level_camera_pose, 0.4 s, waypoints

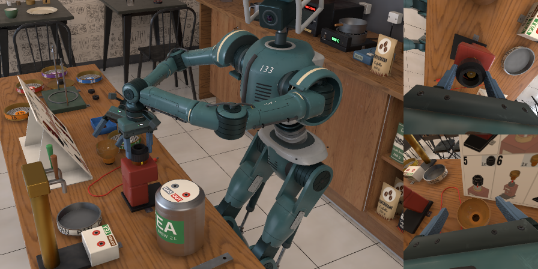R -333 830 1455, -48 58 -66, -80 2 60, 110. L -187 749 1233, -1 100 0, -85 0 -53, 60. Base. Camera 934, 1 49 87, 100 -1 0
R417708614452558434420502560110 L453687558499600500415500447060 B500500500

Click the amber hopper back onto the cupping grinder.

R415715612452558434419501559110 L453688558499600500415500447049
